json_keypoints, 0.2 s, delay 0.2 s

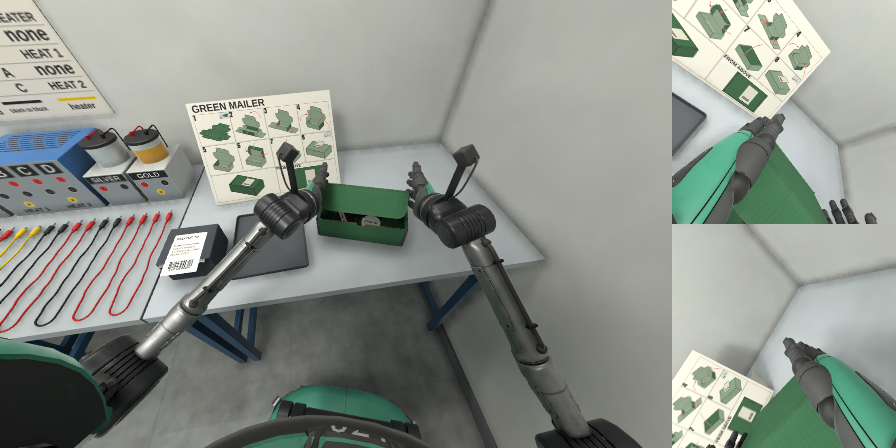R 561 -38 179, 48 85 -22, 77 -53 -35, 30, tips 55 104 74, 27 144 97, 4 154 102, -19 145 97, -40 123 85. L 554 41 168, 49 -84 -22, -75 -54 38, 30, tips 56 -104 74, 27 -143 97, 4 -155 100, -19 -144 97, -40 -123 85. Base. Head 8 42. Camera 130 12 508, 66 10 -75, 14 -99 -2
{"right": {"points": [503.8, -140.3, 205.2, 541.8, -25.2, 187.4, 580.4, -51.5, 169.8], "thumb": [55.5, 103.7, 74.2], "index": [27.0, 143.6, 97.2], "middle": [4.0, 153.5, 101.8], "ring": [-18.7, 145.0, 97.4], "little": [-39.9, 123.0, 85.2]}, "left": {"points": [495.0, 141.8, 194.7, 535.1, 27.2, 177.7, 572.9, 54.3, 158.8], "thumb": [55.5, -103.6, 74.4], "index": [26.6, -143.0, 96.6], "middle": [4.0, -154.6, 99.7], "ring": [-18.9, -144.4, 96.8], "little": [-39.8, -122.6, 85.4]}, "base": [0.0, 0.0, 0.000], "head": [0.140, 0.734]}

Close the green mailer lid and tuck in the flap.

{"right": {"points": [511.6, -143.7, 204.4, 526.3, -27.4, 168.6, 568.7, -48.3, 152.9], "thumb": [56.2, 104.2, 74.3], "index": [26.9, 143.1, 97.5], "middle": [4.1, 153.6, 101.7], "ring": [-27.8, 134.7, 106.6], "little": [-38.3, 121.1, 87.6]}, "left": {"points": [499.1, 153.4, 198.4, 517.4, 38.0, 162.4, 557.4, 58.3, 148.3], "index": [27.4, -142.8, 96.5], "middle": [2.6, -147.6, 108.0], "ring": [-15.3, -139.7, 101.6], "little": [-39.8, -122.7, 86.2]}, "base": [-0.2, 0.0, 0.000]}
